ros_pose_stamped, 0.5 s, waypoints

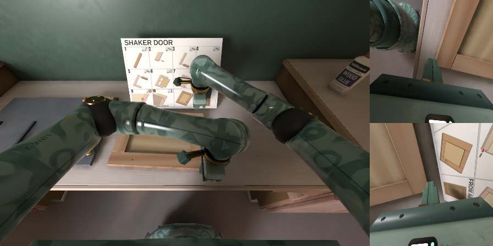R 616 -53 823, 20 1 -98, 98 0 20, 0. L 333 -59 817, 0 14 -99, 100 0 0, 0. Base. Head 0 53. Camera 181 1 1270, 60 0 -80, 0 -100 0
right_pose: {position: {x: 0.6161, y: -0.0533, z: 0.8233}, orientation: {x: 0.703, y: 0.704, z: 0.074, w: 0.069}}
right_gripper: {position: 0.0000}
left_pose: {position: {x: 0.3328, y: -0.0587, z: 0.8167}, orientation: {x: -0.707, y: -0.704, z: -0.050, w: 0.048}}
left_gripper: {position: 0.0000}
base: {forward: 0.0000, left: 0.0000, turn_left: 0.000}
head: {pan: 0.000, tilt: 0.922}

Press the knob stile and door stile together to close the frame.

right_pose: {position: {x: 0.6200, y: -0.0629, z: 0.7920}, orientation: {x: 0.715, y: 0.691, z: 0.076, w: 0.074}}
left_pose: {position: {x: 0.3331, y: -0.0571, z: 0.7794}, orientation: {x: -0.719, y: -0.691, z: -0.047, w: 0.051}}
left_gripper: {position: 0.0050}
head: {pan: -0.001, tilt: 0.922}
